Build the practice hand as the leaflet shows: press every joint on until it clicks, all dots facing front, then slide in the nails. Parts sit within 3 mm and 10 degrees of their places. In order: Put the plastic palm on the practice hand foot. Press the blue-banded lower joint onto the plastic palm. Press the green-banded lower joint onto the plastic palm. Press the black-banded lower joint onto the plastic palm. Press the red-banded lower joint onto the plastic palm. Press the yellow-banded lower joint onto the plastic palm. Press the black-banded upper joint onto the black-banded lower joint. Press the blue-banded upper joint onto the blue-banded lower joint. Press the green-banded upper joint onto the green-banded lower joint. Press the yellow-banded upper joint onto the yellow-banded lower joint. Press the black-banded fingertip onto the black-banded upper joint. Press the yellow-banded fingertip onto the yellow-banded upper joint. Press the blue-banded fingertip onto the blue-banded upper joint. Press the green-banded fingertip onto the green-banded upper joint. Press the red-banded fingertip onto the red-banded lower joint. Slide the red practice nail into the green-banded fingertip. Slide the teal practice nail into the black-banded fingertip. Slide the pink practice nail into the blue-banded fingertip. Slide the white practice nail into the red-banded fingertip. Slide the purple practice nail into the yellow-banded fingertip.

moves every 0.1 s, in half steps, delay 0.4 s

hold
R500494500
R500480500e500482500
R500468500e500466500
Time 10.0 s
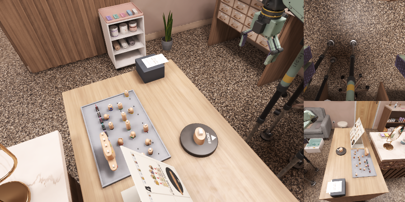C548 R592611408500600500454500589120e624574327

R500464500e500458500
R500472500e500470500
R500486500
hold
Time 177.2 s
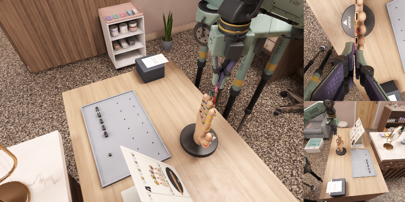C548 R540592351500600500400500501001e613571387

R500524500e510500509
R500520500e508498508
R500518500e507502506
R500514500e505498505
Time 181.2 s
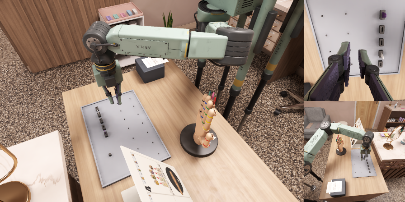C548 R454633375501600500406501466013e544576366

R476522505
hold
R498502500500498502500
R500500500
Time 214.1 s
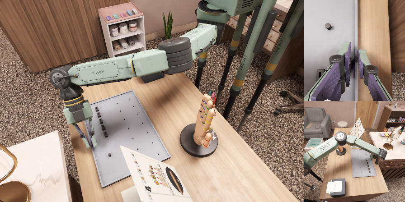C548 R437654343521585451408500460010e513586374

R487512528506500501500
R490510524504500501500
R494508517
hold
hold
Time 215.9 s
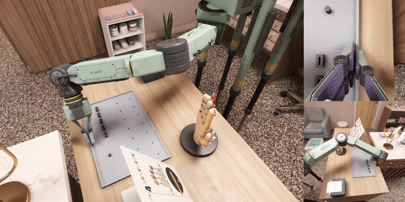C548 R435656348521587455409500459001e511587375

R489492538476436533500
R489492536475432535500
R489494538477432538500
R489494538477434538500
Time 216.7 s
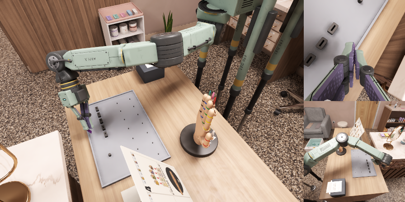C548 R431648359523583449462460417001e505584380

R491494539474436541500
R489494538474438541500
R489494538473438543500e474484531
R489494538473440543500e476482531
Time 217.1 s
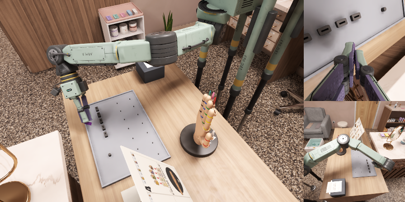C548 R429647367525580445515441421001e501585383

R489492538473438545500
R489494538472438547500
R489494536472440547500e476494529
R489494538472442547500e477484536
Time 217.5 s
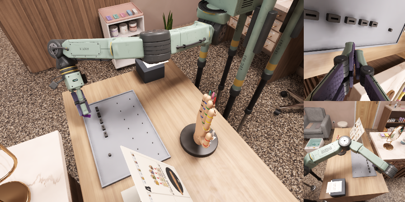C548 R427646375526576441562440449001e496583389

R489492538472442549500
R489494538472442549500
R490496535473446545500
R494506525480462532500
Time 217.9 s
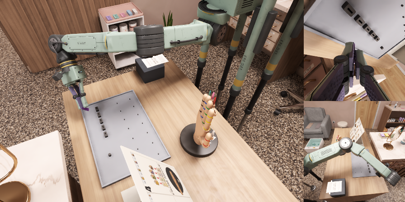C548 R424644382528573438591459493001e491581395

R496514516487478520500
R499514506494490509500
hold
hold
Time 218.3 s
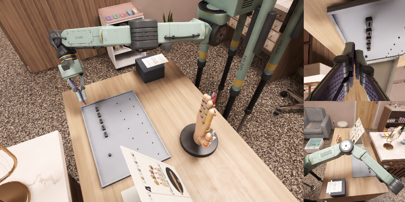C548 R422643390529570435594493534001e487582400

hold
R536504505502500500500
R564508507
R557512501
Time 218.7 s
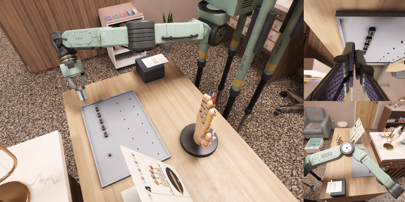C548 R422645391529569434591500541001e486583400

R526516496
R505524495
R501524496
R500520498
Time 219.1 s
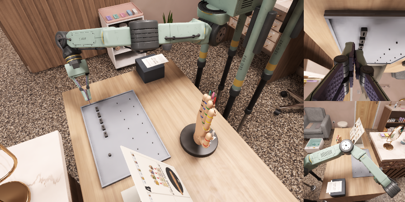C548 R430646392528569434592501540001e492581394

R500518498
R500514500
R500508498
R501504496
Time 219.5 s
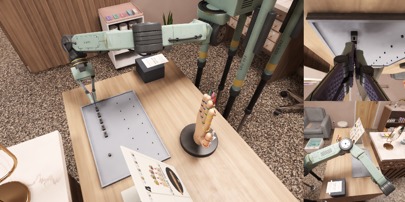C548 R431650391529569434591500541001e492583394

R503502495
R503502497
R500504498
hold
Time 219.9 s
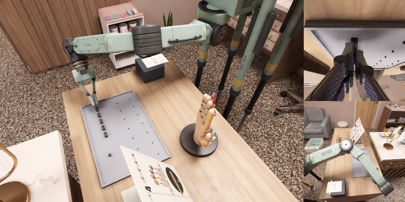C548 R431653391529569434591500541001e492584393

R500504500
hold
R500502500
hold
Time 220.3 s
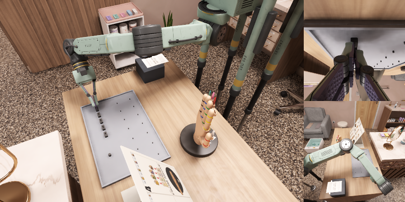C548 R432653390529570434591500541001e492584393

hold
R500500500500500500510
R500500500500500500503
hold
hold
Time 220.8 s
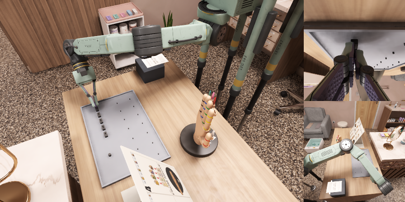C548 R432654390529570434591500541001e492584393

R500494500
R500486500
R500472500
R500458500
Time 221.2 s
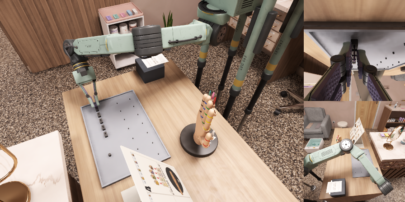C548 R432654390529570434591500541008e492584393

R500450500
R500450500
R500464500
hold
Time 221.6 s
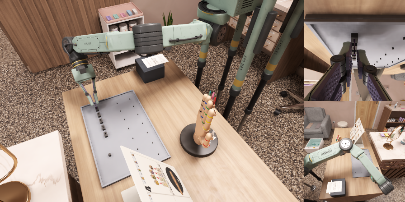C548 R432649390529570434591500541008e493581393

hold
hold
hold
R500500498507500504505
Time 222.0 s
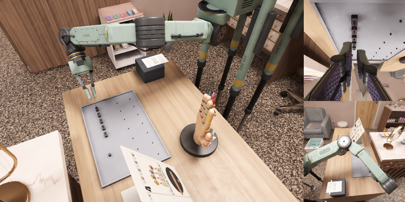C548 R432641390529570434591500541008e494577394

R501500496517500508500
R504498493528500513500
R504498491535500517500
R504500491541500518500
R504500491543500519500
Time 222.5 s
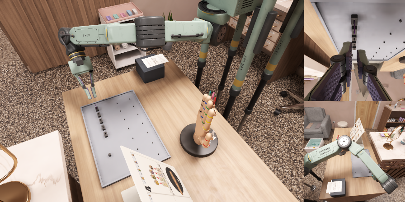C548 R432641390528572437591500541010e496577392

R504500491543500519500
R505498489545500519500
R504498491543500519500
R502498490539500518500
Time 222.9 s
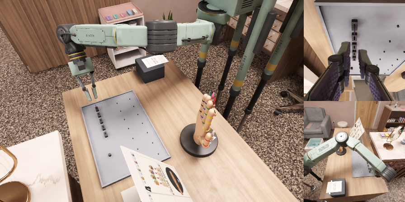C548 R433641389519588457591500541013e507577382

R502498492534500514500
R501498494524500510500
R501500496513500505500
hold
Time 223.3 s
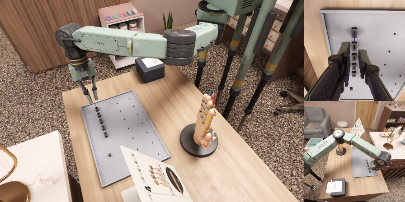C548 R433641387508598482591500541013e516581374

hold
hold
R501530502
R501558502498502500500
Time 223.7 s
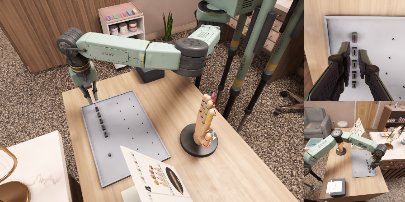C548 R434641386500600500591500541013e523586369

R501564502
R500542500
R502526500
R500514500
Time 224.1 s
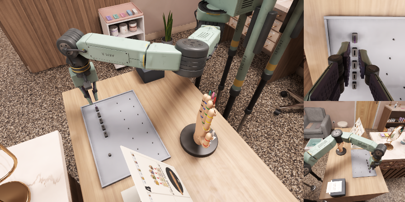C548 R434644386500600500591500540013e523588369

hold
hold
R500500500500500500487
hold
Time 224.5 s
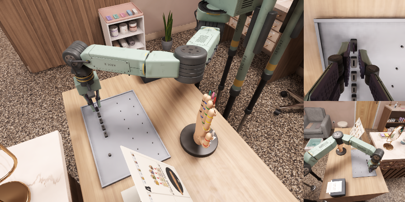C548 R434653386500600499592500540013e523591368

hold
hold
hold
hold
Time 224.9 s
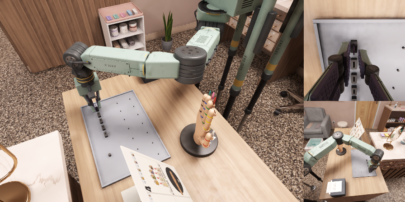C548 R434653386500600499592500540008e523591368

hold
hold
hold
hold
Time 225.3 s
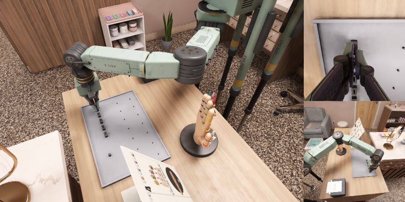C548 R434653386500600499592500540001e523591368

R500482500
R502460499
R509428496
R521408489500502500500
R540402479500504500500e538460495
R560410471500506498500
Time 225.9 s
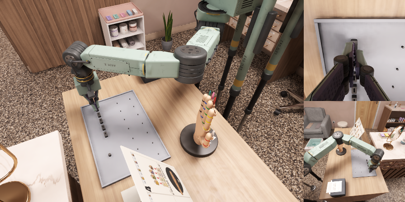C548 R434649386500600499592500540001e523589368

R576426465500508498500
R586438459500508498500
R593448455500510498500
R596456453500510498500
